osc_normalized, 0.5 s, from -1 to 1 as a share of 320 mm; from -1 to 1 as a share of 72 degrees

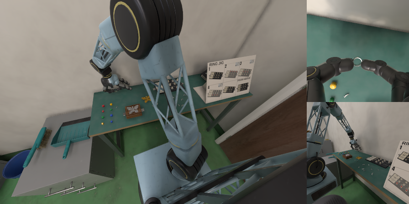R 680 250 51, 21 -6 -98, 3 -100 7, 13, tips 0 -20 158, 30 111 167, 0 16 160, -30 115 165. Camera 12 177 624, 60 -22 -77, -35 -94 0

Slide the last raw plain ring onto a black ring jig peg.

[-0.082, -0.383, 0.044, -0.001, 0.001, 0.097, 1.00, 0.000, 0.000, 0.000, 0.000, 0.000, 0.000, 0.000, 0.000, 0.000, 0.000, 0.002, -0.003]
